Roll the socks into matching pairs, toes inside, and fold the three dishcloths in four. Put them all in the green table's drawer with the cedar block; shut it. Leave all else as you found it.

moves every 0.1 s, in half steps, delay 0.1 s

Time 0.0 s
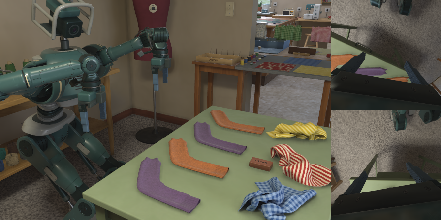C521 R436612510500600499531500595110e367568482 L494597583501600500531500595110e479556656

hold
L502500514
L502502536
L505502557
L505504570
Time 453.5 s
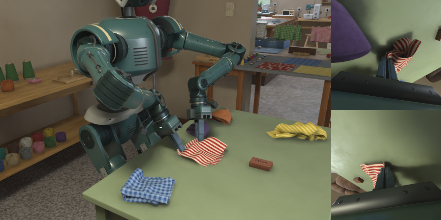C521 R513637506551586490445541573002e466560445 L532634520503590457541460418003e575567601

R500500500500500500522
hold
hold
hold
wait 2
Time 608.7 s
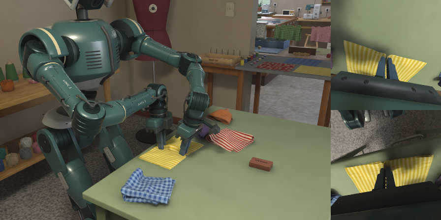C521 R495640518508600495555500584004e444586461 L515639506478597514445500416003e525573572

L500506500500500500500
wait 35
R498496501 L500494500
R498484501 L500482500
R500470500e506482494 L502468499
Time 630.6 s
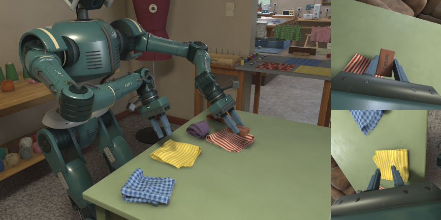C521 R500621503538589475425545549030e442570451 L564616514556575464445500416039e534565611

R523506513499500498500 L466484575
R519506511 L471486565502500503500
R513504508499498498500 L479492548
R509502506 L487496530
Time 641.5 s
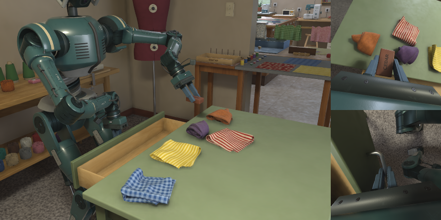C521 R443666578514598489417518553010e414599513 L533613581554576465446500416039e509561675

R467508526507502507500
R469508525509502506500
R470508527509502506500
R470508524507502507500
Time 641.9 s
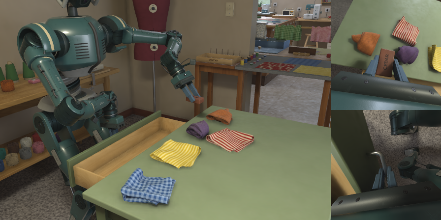C521 R439666581512599491416515553010e413600514 L533613581554576465446500416039e509561675

R472508523
R475508521
R482508516507502503500
hold
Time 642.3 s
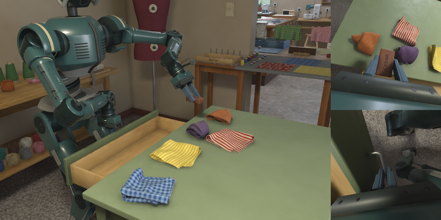C521 R435666583510599492416513553010e412601515 L533613581554576465446500416039e509561675

hold
R495504508
R498500504505502504518
R499500503
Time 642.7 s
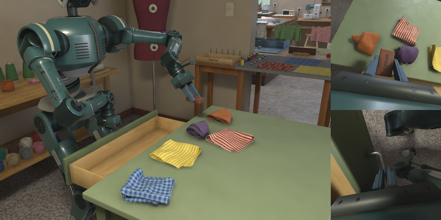C521 R435666584509599493416512553010e412601515 L533613581554576465446500416039e509561675

hold
hold
R498500501502502499500
hold
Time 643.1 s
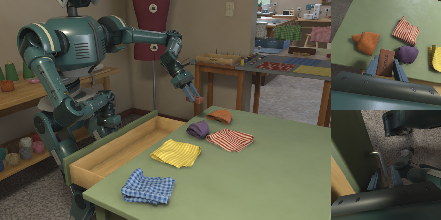C521 R435666584508599494416510554028e412601515 L533613581554576465446500416039e509561675

hold
hold
R499482498
R498460497
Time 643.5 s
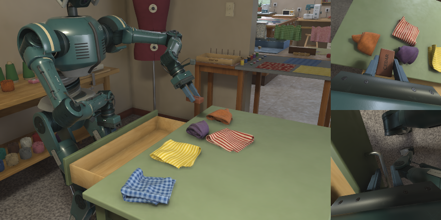C521 R435664584509599494417510554028e412601514 L533613581554576465446500416039e509561675

R497444499
R497436499
R496432500
R496434498
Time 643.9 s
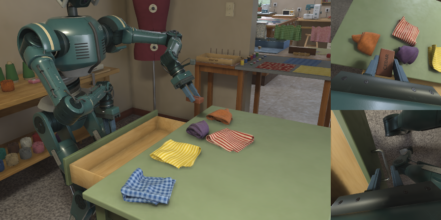C521 R434651584509599495417511555028e414598513 L533613581554576465446500416039e509561675

R496438498
R497446495498500501503 L499500498500502500500
R497456485e510476486 L495502496500512500500
R499462469499500498500 L488506493500522500500
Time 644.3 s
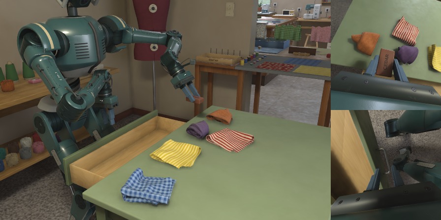C521 R434640582509599494417511554031e417594511 L533613581553576463443500418039e509561675

R504466447498500497500 L478510493497528499500
R509468432498500497505 L469514489497530499500
R514470419498500497500 L461518485498530501500
R517472413498500497500 L455522482500530500500
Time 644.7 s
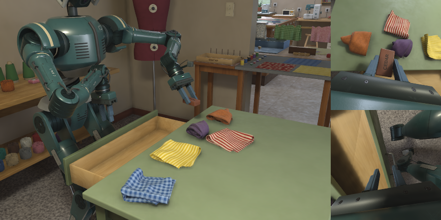C521 R435633569511599493417513554036e410586500 L527616578544576452427499432039e508562679

R521474410497500495500 L449528480500530500500
R528478415497500495504 L441530479498530501500
R536480427498500497500 L435532478497530499500
R542484437498500497500 L433534477497530499500e501514483
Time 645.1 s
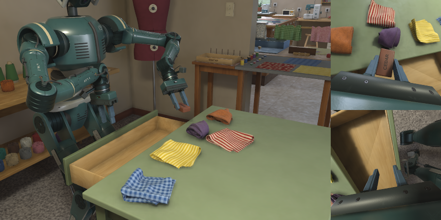C521 R441628551514599491417516554040e398576489 L515622574533575443414499449039e507565678

R548488450 L430536476498528501500
R555488457498500497503 L429536475498528501500
R562488460 L426538474500530500500
R567490457498500497500 L424538475499530498500
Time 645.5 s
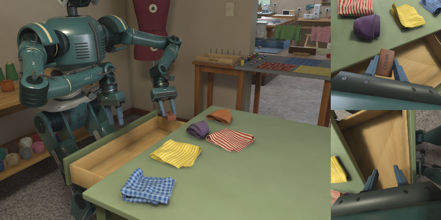C521 R452625541515598490418518554043e397572487 L500630569520575437405499468039e508570673

R571492452 L425540477498530501500
R576490451498500497500 L425538477498530501500e500522467
R576490451 L428536477498530501500e500518464
R574492452498500497504 L431534478498528501500e499520462
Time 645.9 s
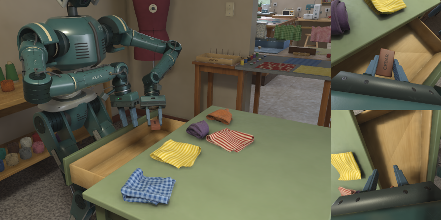C521 R468624531516598489418520553043e401569488 L484638563506574433401499490039e508575666

R572492453500500496500e526486507 L435534480500528500500e498518463
R569492453500500496503 L438532481499530498500e499514462
R563494457 L444528484497530499500e500506464
R557496463498500497500 L451524487498528501500
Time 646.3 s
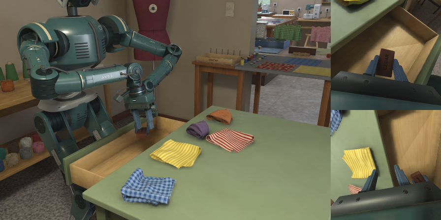C521 R482622521518598489418521553047e407567490 L471645559492574433401500511039e507578659

R550494467 L459518488498528501500
R542496473498500497503 L463516491500530500500
R529498482 L475512495500530500500
R518498488498500497500 L482506498497528499500
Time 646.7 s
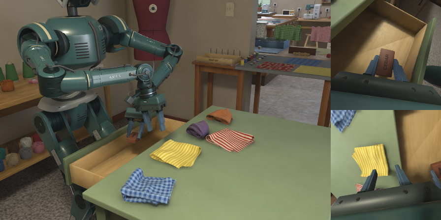C521 R491622516519597488418523553050e411566492 L463648557478573436405500532039e509575651

L493502500498518501500
L498500501500506500500
L500500500
hold
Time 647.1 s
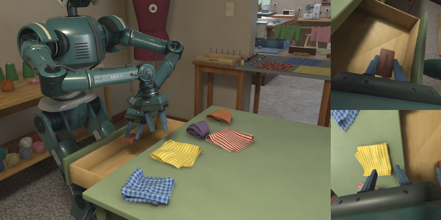C521 R492621515520597487419524553050e411566492 L462649557473573437408500539039e510571648

hold
hold
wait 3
L498520497500504500500
L496540493500510500500
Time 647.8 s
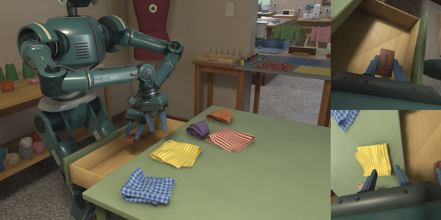C521 R492621515520597487419524553050e411566492 L462650557472573437408500540039e509572647

R499502498 L493556490500512500500
L493560490500510500500
R500500500 L493558493500510500500
L494550494500510500500
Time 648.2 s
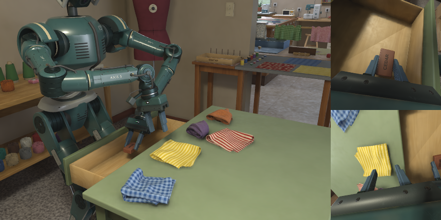C521 R492622515520597487419524553050e411566492 L461662555467573440412500548039e507576639

L497536495
L498524497500502500500
L499518498
L497512499
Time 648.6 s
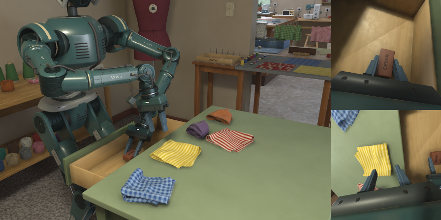C521 R492622515520597487419524553050e411566492 L460668554465573441413500550039e505578635

hold
hold
L500500500
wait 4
L499500498
hold
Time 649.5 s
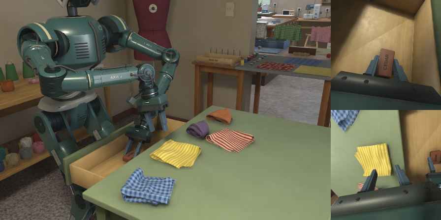C521 R492622515520597487419524553050e411566492 L460669554465573441413500550039e505579635

hold
hold
L500502500
L500506500500500500515
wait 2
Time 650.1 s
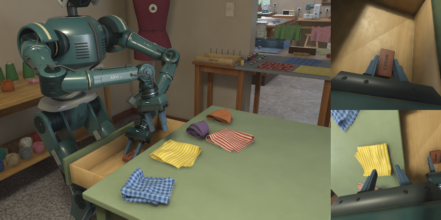C521 R492622515520597487419524553050e411566492 L460670554465573441413500550046e504579635

hold
hold
hold
L502484503
L504466507500500500503
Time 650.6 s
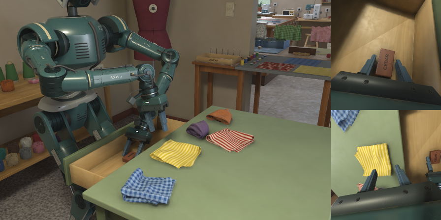C521 R492622515520597487419524553050e411566492 L460670554465573441413500550054e505578635

L506450506
L504442507
L507438510
L508436512500500500503
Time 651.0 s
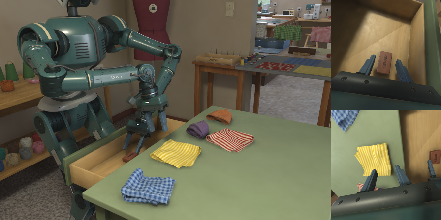C521 R492622515520597487419524553050e411566492 L461659555466573441413500550057e509570639

L508438512
L510442512502502499508
L519444514506502494500
L529446515511502488508
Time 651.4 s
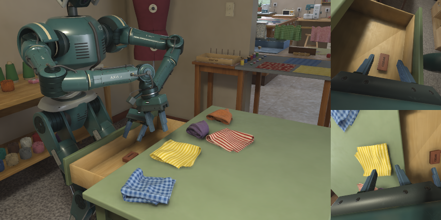C521 R492622515520597487419524553050e411566492 L463646558466574442414500550068e511557641

L540448517512502485500e500406488
L553446516514502484508e496404498
L565446515514502484500e492410505
L568446513514504484508e496440527
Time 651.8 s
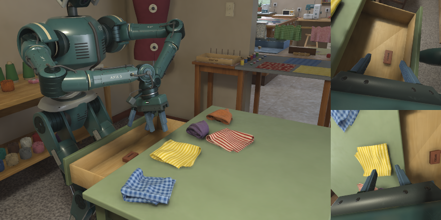C521 R492622515520597487419524553050e411566492 L472634562474582449414505552084e511538641

L571452511514504484500e502478544
L570460509512502485508e507504551
L570470505512502485500e506514539
L567478500513502487500e503510515
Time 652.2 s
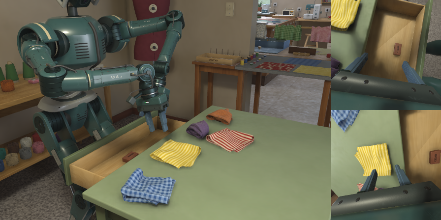C521 R492622515520597487419524553050e411566492 L487625564483589457416510554100e512536650

L563486495513504487500e501504497
L560490490514504489500e499498484
L561494487513504491500e498500475
L566494484513502491504
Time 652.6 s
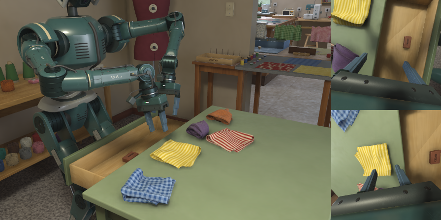C521 R492621515520597487419524553050e411566492 L500622563489594466419511557100e512537647

L569496482513502491500
L570496479513504491503
L567496478513504491500
L565496479513504491500
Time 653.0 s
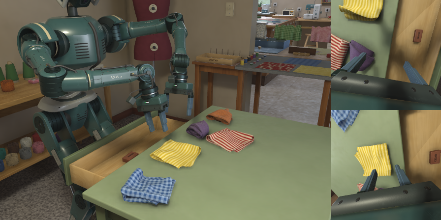C521 R492622515520597487419524553050e411566492 L515621559494597476421510560106e511538640

L564498480513504491500
L557498482513504491503
L547498484513502491500
L541498486513502491500
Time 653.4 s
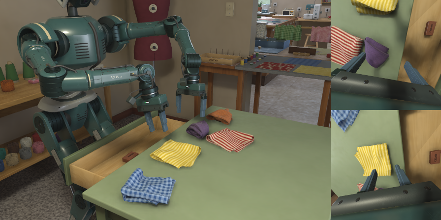C521 R492622515520597487419524553050e411566492 L527620555499599486423508563109e508541630

L531498492513504491500
L521500496512504492500
L511500498507502493500
hold
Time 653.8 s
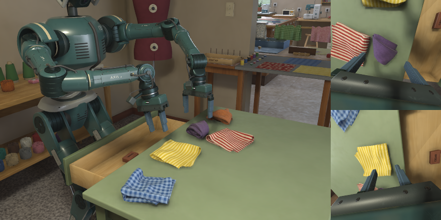C521 R492622515520597487419524553050e411566492 L533620553504600495425506566109e506542623

hold
hold
L500512500501498502500
L500526500
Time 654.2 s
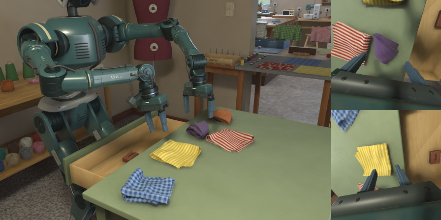C521 R492622515520597487419524553050e411566492 L533620553505600496425507565109e506542623

L500540500501498502500
L502544499501498502500
L502548499502498503500
L502548499502498503496
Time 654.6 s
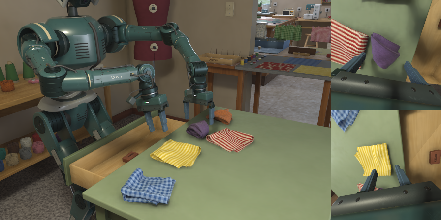C521 R492622515520597487419524553050e411566492 L533629553503600497424504564109e505549620

L502546499
L500540500501498502495
L500530500
L500520500501498502500
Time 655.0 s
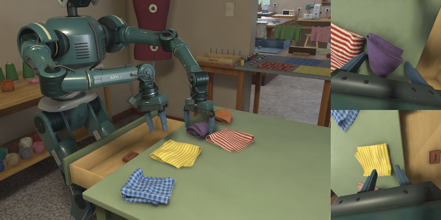C521 R492622515520597487419524553050e411566492 L534638553502600498423502563109e504555617

hold
L499502498
hold
hold
hold
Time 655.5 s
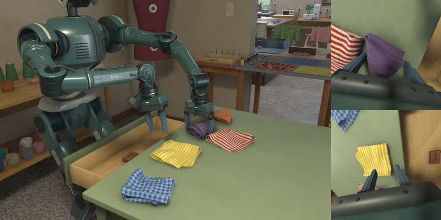C521 R492622515520597487419524553050e411566492 L534639553501600499422502563104e503556617

hold
L500500500500500500460
L500500500500500500460
L500500500500500500460
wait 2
L500500500500500500460
L500500500500500500467
hold
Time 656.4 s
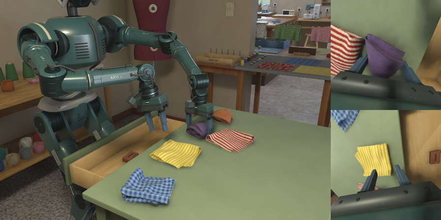C521 R492622515520597487419524553050e411566492 L534639553501600499422502563077e503556617

hold
hold
hold
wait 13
L500500500500500500490
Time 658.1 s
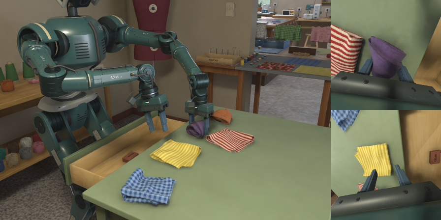C521 R492622515520597487419524553050e411566492 L534639553501600499422502563057e503556617

hold
hold
hold
L500496500
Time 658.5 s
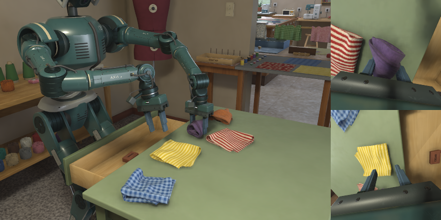C521 R492622515520597487419524553050e411566492 L534639553501600499422502563047e503556617

L497488502
L496478505
L494470506e508470509
L493468504
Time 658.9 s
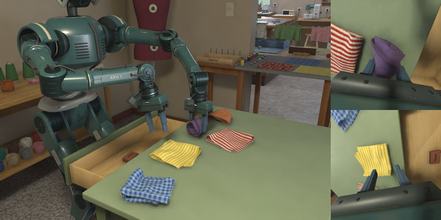C521 R492622515520597487419524553050e411567492 L533635554501600499422502563047e504552618

L493468504
L493472504
L495480503
L497488502
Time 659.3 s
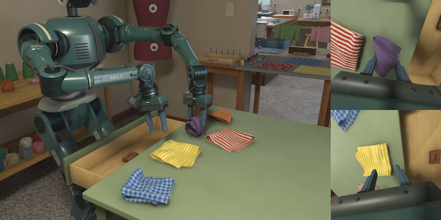C521 R492622515520597487419524553050e411567492 L531629554501600499422502563047e505547621

hold
hold
L500500500
hold
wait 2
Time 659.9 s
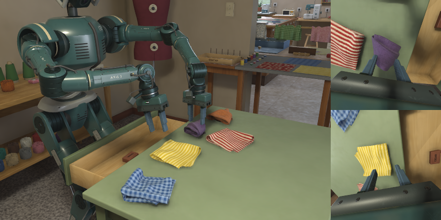C521 R492622515520597487419524553050e411567492 L531628555501600499422502563047e505547621

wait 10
L500500500500500500540
L500500500500500500540
L500500500500500500540
L500500500500500500537
hold
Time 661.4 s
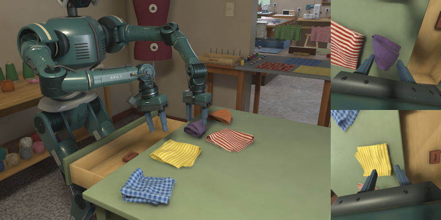C521 R492622515520597487419524553050e411567492 L531628555501600499422502563072e505547621

hold
hold
hold
L500502500
